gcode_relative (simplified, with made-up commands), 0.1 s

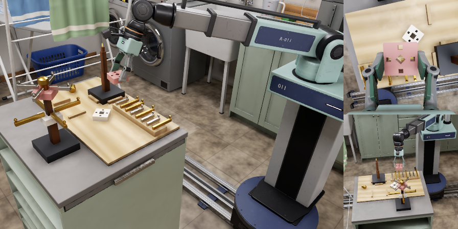R 685 -413 190, 42 -6 -90, -15 -99 -1, 55. Base. Camera 1222 390 635, -60 -60 -53, -72 69 4

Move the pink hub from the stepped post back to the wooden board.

G91 G1 X4.3 Y15.9 Z-21.7 A0.0 B0.0 C-1.6 S45.2
